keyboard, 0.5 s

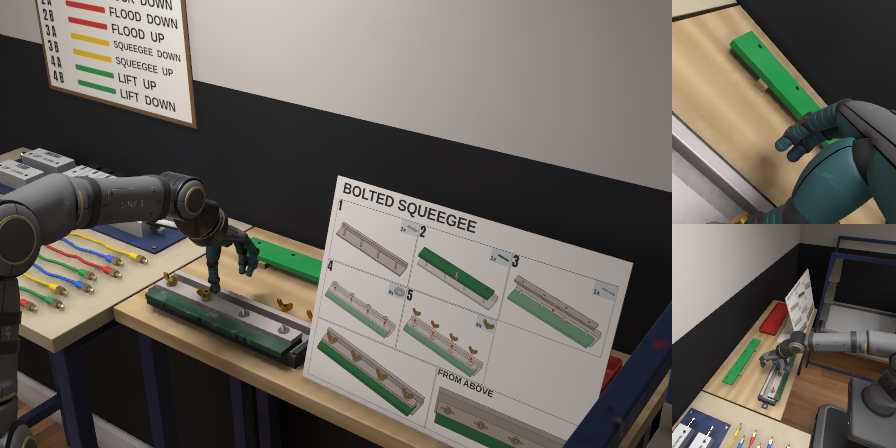R -184 723 1243, 0 100 0, 60 0 80, 56, tips 11 4 104, 18 72 106, 4 73 105. Base. Camera 784, -1 45 89, 100 2 0

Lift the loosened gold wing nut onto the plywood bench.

> a27 w1 x2 thumb 3 1 0
